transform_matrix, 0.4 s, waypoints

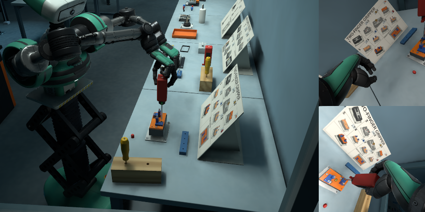R 525 33 285, 3 -34 -94, 96 28 -7, 37, tips 13 18 124, 22 70 125, 7 71 126, -10 43 56, -21 37 54. L 441 299 208, 1 0 -100, -100 1 -1, 11, tips 15 -35 125, 24 -63 126, 7 -58 125, -9 -41 61, -21 -39 55. Base. Camera 975 -943 883, -36 75 -55, 90 43 0
right matrix: -0.287 0.957 0.031 0.525 0.898 0.281 -0.340 0.033 -0.334 -0.069 -0.940 0.285; gripper: 0.037; thumb: 0.013 0.018 0.124; index: 0.022 0.070 0.125; middle: 0.007 0.071 0.126; ring: -0.010 0.043 0.056; little: -0.021 0.037 0.054
left matrix: -0.007 -1.000 0.009 0.441 -1.000 0.007 -0.003 0.299 0.003 -0.009 -1.000 0.208; gripper: 0.011; thumb: 0.015 -0.035 0.125; index: 0.024 -0.063 0.126; middle: 0.007 -0.058 0.125; ring: -0.009 -0.041 0.061; little: -0.021 -0.039 0.055
base: 0.000 0.000 0.000

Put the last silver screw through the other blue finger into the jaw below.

right matrix: -0.286 0.958 0.034 0.525 0.898 0.280 -0.340 0.033 -0.335 -0.067 -0.940 0.275; gripper: 0.022; thumb: 0.014 0.035 0.121; index: 0.022 0.063 0.123; middle: 0.006 0.061 0.123; ring: -0.011 0.043 0.056; little: -0.020 0.038 0.055
left matrix: -0.007 -1.000 0.010 0.441 -1.000 0.007 -0.003 0.299 0.003 -0.010 -1.000 0.208; gripper: 0.010; middle: 0.007 -0.057 0.125; ring: -0.010 -0.041 0.061
